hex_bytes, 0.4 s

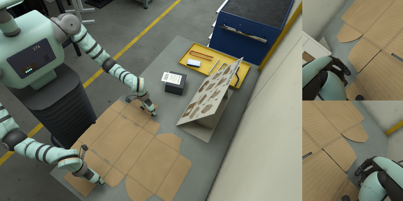R -254 930 218, -14 99 9, 82 16 -55, 29, tips 13 11 91, 13 69 91, 5 36 63. L -14 929 575, -13 99 9, -82 -16 55, 30, tips 13 -10 91, 13 -69 91, 5 -37 62. Base. Camera 1773, 0 81 58, 100 -1 0

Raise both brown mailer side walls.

767855782800800800A47800800800800800800800800800743793782800800800A1C800800800800800800800800800800800800
